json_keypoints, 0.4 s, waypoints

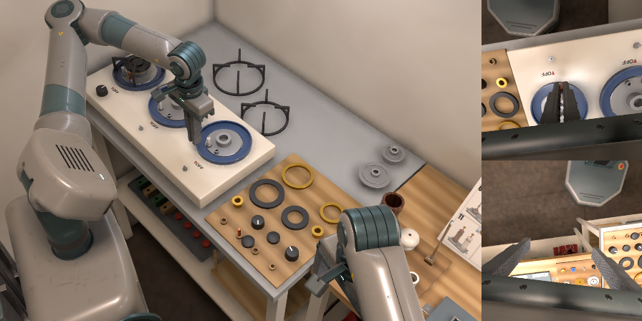R 431 -261 274, 0 0 -100, 0 100 0, 128. L 408 367 124, 0 -1 -100, -27 96 -1, 6. Base. Camera 108 -522 1135, 28 58 -77, 90 -44 0
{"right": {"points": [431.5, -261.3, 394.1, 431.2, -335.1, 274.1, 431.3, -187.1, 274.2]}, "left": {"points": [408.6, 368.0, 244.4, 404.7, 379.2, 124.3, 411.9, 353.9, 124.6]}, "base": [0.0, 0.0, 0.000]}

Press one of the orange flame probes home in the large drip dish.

{"right": {"points": [431.8, -261.2, 394.3, 431.3, -335.2, 274.3, 431.4, -187.2, 274.3]}, "left": {"points": [396.2, 502.4, 255.0, 392.9, 512.5, 135.1, 398.4, 493.0, 135.0]}, "base": [-0.2, 0.0, 0.000]}
